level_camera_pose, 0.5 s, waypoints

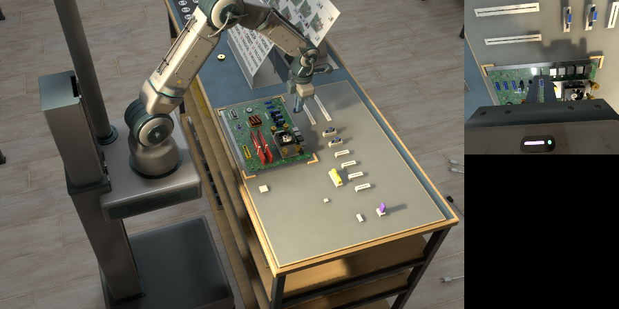R 217 1140 1218, 0 100 0, 30 0 -95, 7. Base. Camera 1257, 0 75 66, 100 1 0
R554785554500600500530500405007 B500500500

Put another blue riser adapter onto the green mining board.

R536794571500600500530500405000
